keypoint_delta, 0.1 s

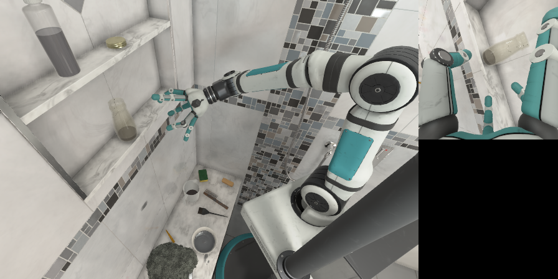R -130 478 551, -89 39 -23, -25 0 97, 104, tips 0 -60 146, 113 -37 129, 35 48 146, -35 48 146, -109 -35 133. Camera 1400, 2 74 68, 100 -3 0

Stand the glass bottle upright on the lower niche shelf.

R509500500502500495499500503t500500500i500500501m501501500r500500500l496499496
